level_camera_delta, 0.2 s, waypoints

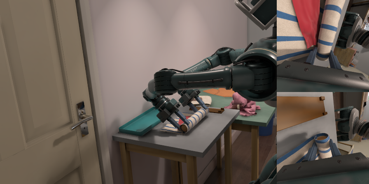R 270 535 1467, 54 69 -48, 58 -72 -38, 39. L 153 534 1290, 65 70 -31, 58 -71 -39, 39. Base. Camera 570, -3 27 96, 100 10 0

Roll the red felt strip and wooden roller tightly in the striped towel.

R502496499498500496520 L500502499496500497489 B500500500
